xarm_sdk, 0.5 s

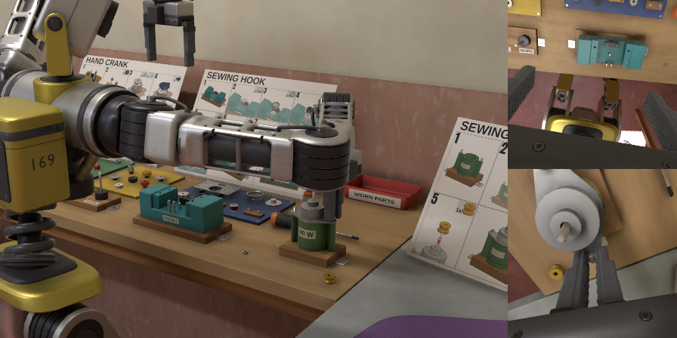R 387 -361 101, 0 0 -100, 100 -8 0, 9. L 346 52 367, 0 0 -100, 0 -100 0, 110. Base. Camera -674 -1096 608, 71 63 -31, 66 -75 0
right.set_servo_cartesian([386.7, -360.9, 101.3, -180.0, 0.1, 85.3])
right.set_gripper_position(70)
left.set_servo_cartesian([346.4, 51.7, 367.1, 180.0, -0.1, 0.1])
left.set_gripper_position(850)
base.move(0.0, 0.0, 0.0)

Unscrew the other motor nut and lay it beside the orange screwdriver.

right.set_servo_cartesian([386.6, -360.9, 101.2, -180.1, 0.1, 152.3])
right.set_gripper_position(0)
left.set_servo_cartesian([346.5, 51.9, 367.0, 180.0, -0.1, 0.1])
base.move(-0.1, 0.0, 0.0)
